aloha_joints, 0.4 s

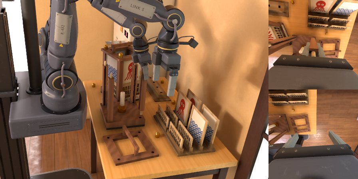R joints 0 5 -18 96 -18 74 -13, 380 -387 364, 0 0 -100, 0 -100 0, 110. L joints -71 53 -44 92 15 48 24, 440 -85 261, 21 -1 -98, -7 -100 0, 24. Torso joints 549. Base. Camera -10 -1144 756, 32 84 -44, 94 -32 6
[-1.240, 0.924, -0.760, 1.608, 0.255, 0.840, 0.421, 0.21, -0.008, 0.082, -0.318, 1.683, -0.320, 1.286, -0.231, 1.00, 0.549, 0.000, 0.000, 0.000]

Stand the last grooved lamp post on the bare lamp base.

[-1.244, 0.934, -0.752, 1.615, 0.262, 0.825, 0.427, 0.00, -0.008, 0.082, -0.318, 1.683, -0.320, 1.286, -0.231, 1.00, 0.549, 0.000, 0.000, 0.000]
